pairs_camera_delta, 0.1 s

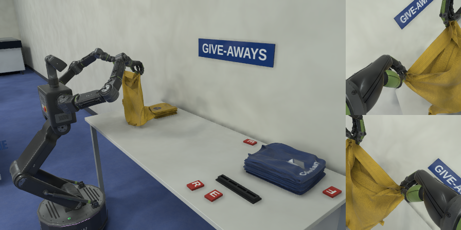R -252 -299 2050, 25 73 63, 47 -66 59, 0, tips 17 51 120, 23 60 126, 3 55 125, -13 50 122, -27 52 109. L -402 -361 2260, 42 83 37, -89 46 -2, 0, tips 15 -49 120, 22 -60 126, 4 -57 125, -12 -51 122, -27 -53 110. Base. Camera 828, -3 -94 -34

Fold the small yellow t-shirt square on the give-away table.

R: position x=-19 y=-22 z=-2 rotation rx=+1.3 ry=+1.7 rz=-0.3 thumb thumb_x=+5 thumb_y=+30 thumb_z=-20 index index_x=-4 index_y=-29 index_z=-14 middle middle_x=+1 middle_y=-12 middle_z=-6 ring ring_x=+0 ring_y=+0 ring_z=+0 little little_x=+0 little_y=+0 little_z=+0 | L: position x=-16 y=-22 z=-1 rotation rx=+0.1 ry=-0.4 rz=-2.0 thumb thumb_x=+6 thumb_y=-30 thumb_z=-20 index index_x=-2 index_y=+27 index_z=-12 middle middle_x=+1 middle_y=+13 middle_z=-7 ring ring_x=+0 ring_y=-1 ring_z=+0 little little_x=+0 little_y=+0 little_z=+0 | base forward=+0 left=+0 turn_left=+0.0
